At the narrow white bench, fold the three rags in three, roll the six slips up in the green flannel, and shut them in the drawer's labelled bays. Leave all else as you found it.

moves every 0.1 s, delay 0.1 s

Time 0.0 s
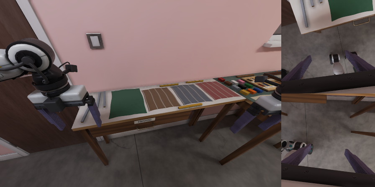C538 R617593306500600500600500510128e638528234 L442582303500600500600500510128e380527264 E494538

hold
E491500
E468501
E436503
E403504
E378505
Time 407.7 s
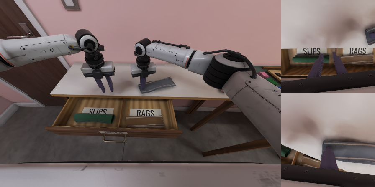C552 R505614353500600500597500526000e562540303 L454603335500600500599500511035e395530289 E500552

R524491507 L517502506500497500500
R529496509 L520502508500497500500
R529497509e518494499 L520502509500497500500
R528497508500499500500 L520502508500496500500
R528497508 L520502508501496500500
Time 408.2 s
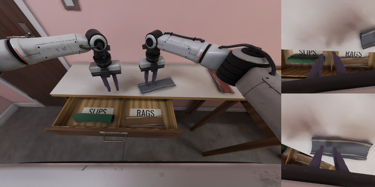C552 R517610357500600500596500527035e569538303 L462604339500600499599500516035e402531294 E500552

R528497508 L520502508501497500500
R529497508 L521503508500497500500
R528499508500499500500 L526504509500497500500
R527502508 L530505511500497500500
R527503508 L532506511501498500500
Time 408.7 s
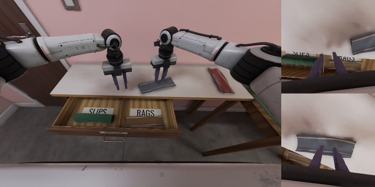C552 R534609361500600500596500529035e580538301 L477606344500600499597500523035e418532301 E500552

R527503508 L533507511501498500500
R527503508 L533506511501497500500
R527503508 L533506511500497500500
R527503508 L532506511500498499500
R525503508e506498498 L530506510501498499500
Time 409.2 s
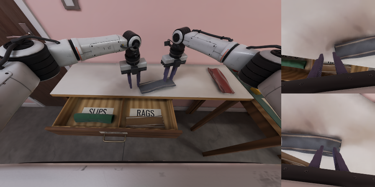C552 R547610365500600500596500529035e584539300 L493609349499600499596501527035e434535304 E500552

R515501505 L519504507
R505499502
hold
hold
R501506500499499501500 L501504500500500499500
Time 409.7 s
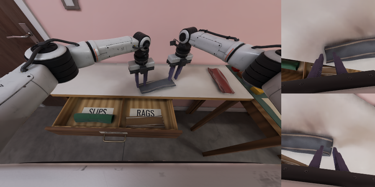C552 R554611368500600500596500529035e586538299 L501611352500600500596500529035e444536304 E500552

R501510500499499503500 L501509501501500497500
R501512501499500504500 L501512501501500496500
R502511501499501504500 L501511501501500496500
R501509500 L502508501
R500506500 L500507500
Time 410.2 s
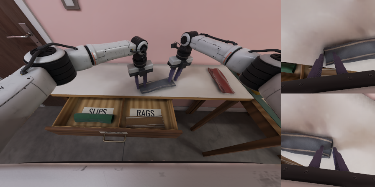C552 R555616368494600498596506529035e586542299 L502616353506600501596494529035e441540304 E500552

R500505500 L500506500
R500505500 L500505500
hold
R500502500
hold
